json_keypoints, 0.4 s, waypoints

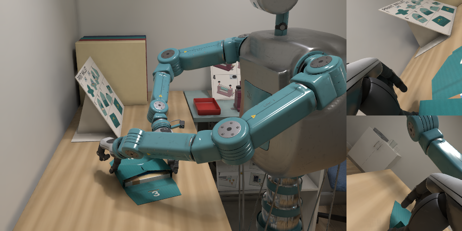R 429 38 36, 1 42 -91, 1 91 42, 27, tips 15 18 125, 15 76 126, 7 44 74. L 632 -49 37, 22 -36 -91, -46 78 -42, 27, tips 16 -18 125, 15 -77 125, 6 -43 74. Base. Camera 685 1042 590, -23 -91 -34, -97 25 0
{"right": {"points": [428.2, -12.5, 144.7, 428.8, 16.3, 25.8, 429.5, 59.3, 45.7], "thumb": [15.5, 17.6, 124.5], "index": [15.0, 76.1, 125.6], "middle": [6.6, 43.9, 73.8]}, "left": {"points": [606.6, -5.7, 146.0, 621.7, -30.9, 27.3, 643.1, -67.5, 47.1], "thumb": [15.6, -18.2, 124.7], "index": [15.3, -76.6, 125.1], "middle": [6.2, -43.4, 74.0]}, "base": [0.0, 0.0, 0.000]}

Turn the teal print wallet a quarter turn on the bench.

{"right": {"points": [423.9, -7.0, 165.6, 424.8, 22.2, 46.9, 425.5, 64.7, 66.6], "thumb": [15.0, 18.3, 124.5], "index": [15.0, 76.3, 125.7], "middle": [6.6, 43.9, 73.9]}, "left": {"points": [610.7, -11.4, 166.9, 625.9, -36.2, 48.1, 647.8, -73.6, 68.3], "thumb": [16.3, -17.7, 125.0], "middle": [6.2, -43.8, 74.2]}, "base": [-0.2, 0.2, 0.000]}
